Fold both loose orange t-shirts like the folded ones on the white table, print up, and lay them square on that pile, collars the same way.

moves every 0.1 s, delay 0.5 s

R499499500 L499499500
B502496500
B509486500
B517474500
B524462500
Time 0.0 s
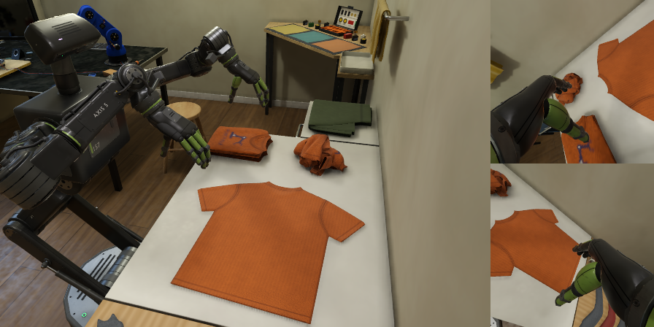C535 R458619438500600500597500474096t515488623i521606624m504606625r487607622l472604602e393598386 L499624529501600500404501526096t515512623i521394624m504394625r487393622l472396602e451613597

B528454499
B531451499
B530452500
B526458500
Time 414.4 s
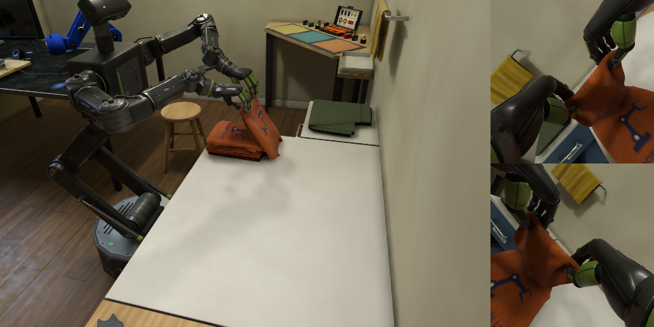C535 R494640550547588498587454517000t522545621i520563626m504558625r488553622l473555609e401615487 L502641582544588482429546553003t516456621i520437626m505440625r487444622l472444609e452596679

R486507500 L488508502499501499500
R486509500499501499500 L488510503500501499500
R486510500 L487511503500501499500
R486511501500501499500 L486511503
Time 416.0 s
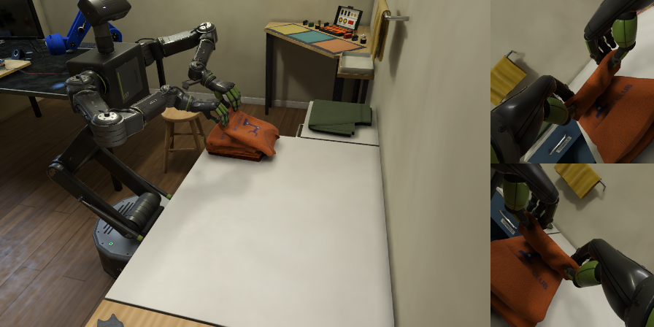C535 R473657553550586494586451513000t521545621i520563626m504558625r488553622l473555609e395625483 L482657585546586478433549556003t516456621i520437626m505440625r487444622l472444609e453608683

R494506501500500501500 L493507503e501501498
R496503500500500501500 L496504502
hold
hold
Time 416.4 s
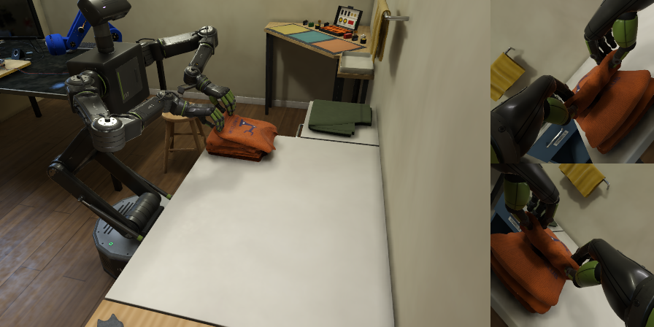C535 R469662554549587495587452513000t522545621i520563626m504558625r488553622l473555609e394628482 L478663586545587479432548555003t516456621i520437626m505440625r487444622l472444609e453611683

hold
hold
hold
hold
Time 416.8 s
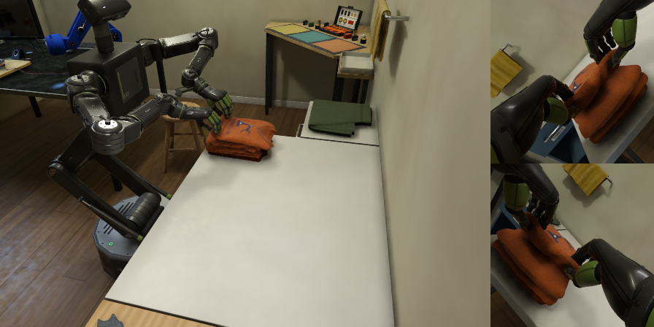C535 R466665555547588496587453513000t522545621i520563626m504558625r488553622l473555609e394630482 L475666587543588480431547555003t516456621i520437626m505440625r487444622l472444609e454612682

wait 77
R498500499 L498500502
R497501499500501501500 L498501502501500502500
R497501499500501502500 L497502502
R497501500500500502500 L497501502500500502500
R497501499500500502500 L497502502500500502500
R497501499500501502500 L497502502501500502500
R497501499 L497502501
R497501500501501501500t497520490i500479492 L497501501501500502500m500509496
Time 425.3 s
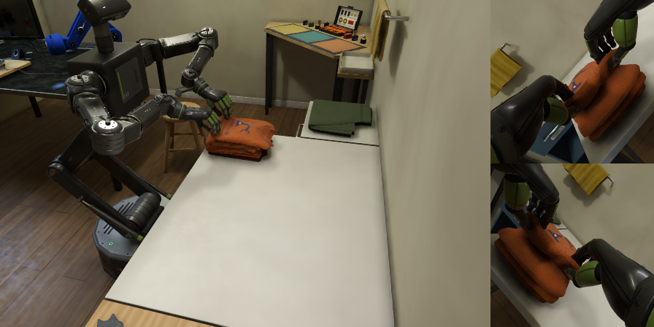C535 R465666555546589496588455513000t522545621i520563626m504558625r488553622l473555609e394630482 L474666587542589480430545556003t516456621i520437626m505440625r487444622l472444609e454612683

R498501499501501502500t496508496i501488496m500500499r499507501l499507501 Lt501492496i500511496m499502498r500495500l499493501
Rt494485502i501506499m500514500r500516501l498520502 Lt500514502i500494499m499488500r500483501l498484502
R500498499500500502500t493468503i501518499m500517500r500526500l499525500 L500499501501500502500t499530503i500482499m500481500r501480500l501475500
R500498499501500504500t494466503i500520499m500521500l501521499 L500498501501500504500t499533503i500480500m500480500r501480499l501480499
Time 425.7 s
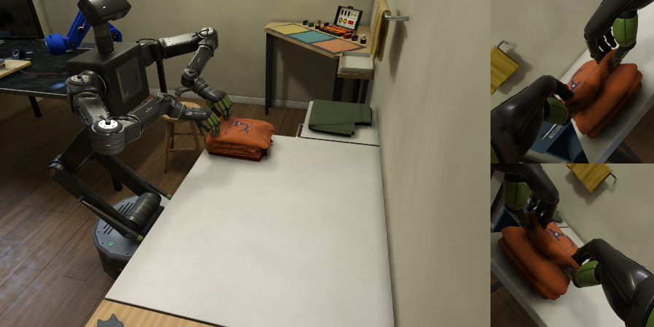C535 R464667556544590496589457512000t522545621i520563626m504558625r488553622l473555609e394629482 L473667588539590481429543556003t516456621i520437626m505440625r487444622l472444609e454612683

R499497499501500504500r500513499 L498498501501500505500t499523501m500488500r500487499
R498498500501500504500t500492500i500505500m500507500r500506499l501506499 L497499501501500504500t500508500i500495500l501494499
R497498500501500504500 L497498501501500504500
R497499500501500504500i500499500 L498498502501500504500
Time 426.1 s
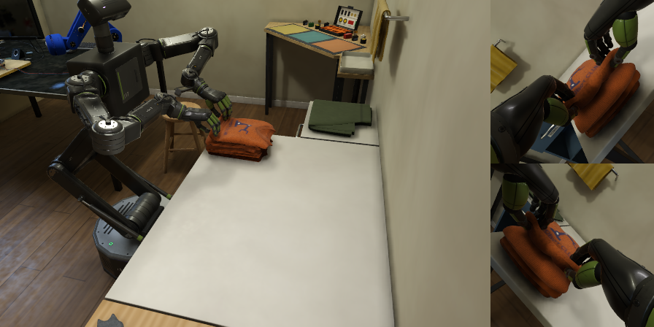C535 R464667556542591497590459511012t518539622i521565626m504566625r487564623l471568611e394630482 L473668588538591481429541556014t516462622i521435625m504433625r487434623l471433611e454612683

R496499500501500504500e499493498 L498499502501500504500
R496499500501500504500 L497499502501500504500
R497498500501500504500 L497498502501500504500
R497499500501500504500 L497499502501500504500
